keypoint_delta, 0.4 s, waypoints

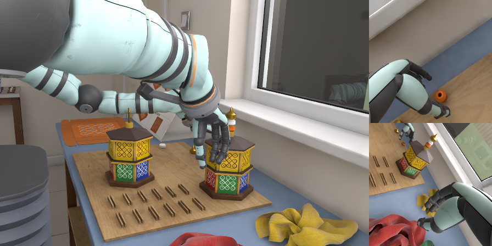R 51 206 551, 0 100 0, 65 0 76, 23, tips 12 21 105, 18 57 105, 4 57 105. L 96 364 1045, 11 96 -24, -91 -1 -42, 41, tips 13 -1 105, 13 -74 106, 5 -36 62. Base. Camera 415, 1 25 97, 100 -3 0

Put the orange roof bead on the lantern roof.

R500500500497500497503500503t500500500i500500500m500500500 L500510499514500509486500496t500489500i500508499m500500499 B500500500
